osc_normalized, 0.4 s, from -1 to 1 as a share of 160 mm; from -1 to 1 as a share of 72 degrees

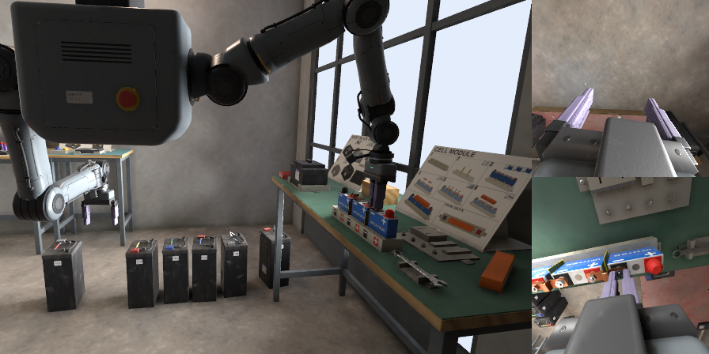R 120 -686 934, 0 0 -100, -99 -13 0, 12. L 454 259 751, 0 0 -100, 0 -100 0, 94. Base. Camera -770 -295 1175, 98 -7 -19, -6 -100 3

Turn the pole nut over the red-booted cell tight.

[0.000, 0.003, 0.031, 0.002, 0.001, 0.002, 0.43, 0.000, 0.000, 0.000, 0.000, 0.000, 0.000, -1.00, 0.000, 0.000, 0.000]
